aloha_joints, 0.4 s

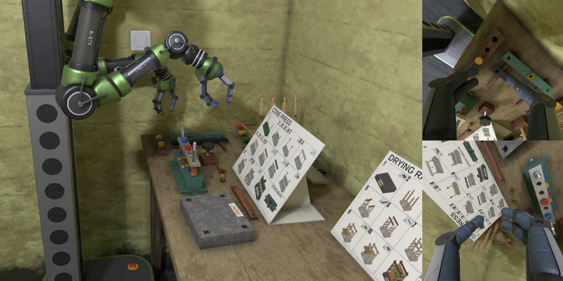R joints -15 -22 143 -30 -66 -137, 433 -190 334, 42 4 -91, -82 43 -37, 29, tips 0 -24 146, 12 23 146, -12 23 146. L joints 4 -31 128 -21 -63 -146, 320 273 168, -1 0 -100, 83 55 0, 49, tips 0 34 146, 12 -32 147, -12 -32 147. Torso joints 785. Base. Camera 55 -1466 700, 25 90 -36, 97 -25 5
[0.066, -0.547, 2.241, -0.373, -1.098, -2.553, 0.39, 0.000, 0.034, 0.146, 0.012, -0.032, 0.147, -0.012, -0.032, 0.147, -0.260, -0.385, 2.501, -0.531, -1.145, -2.393, 0.23, 0.000, -0.024, 0.146, 0.012, 0.023, 0.146, -0.012, 0.023, 0.146, 0.785, 0.000, 0.000, 0.000]

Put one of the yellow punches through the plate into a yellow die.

[0.020, -0.641, 2.090, -0.296, -0.805, -2.670, 0.40, 0.000, 0.034, 0.146, 0.012, -0.034, 0.147, -0.012, -0.033, 0.147, -0.259, -0.384, 2.500, -0.530, -1.145, -2.394, 0.24, 0.000, -0.023, 0.145, 0.012, 0.022, 0.146, -0.012, 0.022, 0.146, 0.785, 0.000, 0.000, 0.000]
